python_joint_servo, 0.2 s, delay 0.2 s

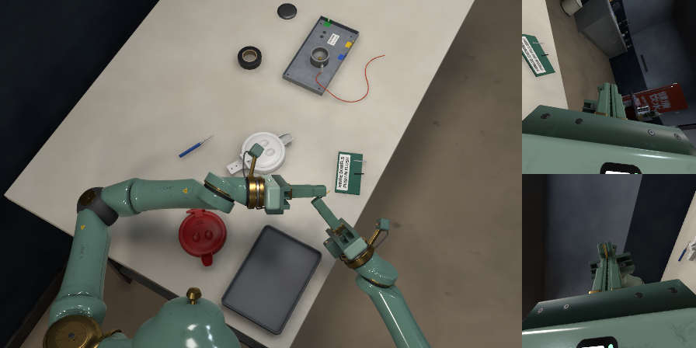R joints 67 42 -54 105 15 31 -71, 608 -64 167, 31 80 51, 45 35 -82, 1. L joints 96 30 -65 108 68 -37 84, 630 -57 184, 47 -87 -16, -48 -41 78, 1. Torso joints 112. Camera 142 -178 1331, 37 20 -91, 41 -91 -3
right.servo_j([1.170, 0.733, -0.940, 1.836, 0.261, 0.548, -1.244])
right.gripper.move(0.001)
left.servo_j([1.674, 0.527, -1.129, 1.891, 1.191, -0.650, 1.462])
left.gripper.move(0.001)
torso.move(0.112)

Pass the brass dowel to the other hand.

right.servo_j([1.169, 0.736, -0.941, 1.842, 0.262, 0.542, -1.243])
right.gripper.move(0.000)
left.servo_j([1.679, 0.529, -1.131, 1.886, 1.201, -0.647, 1.454])
left.gripper.move(0.016)
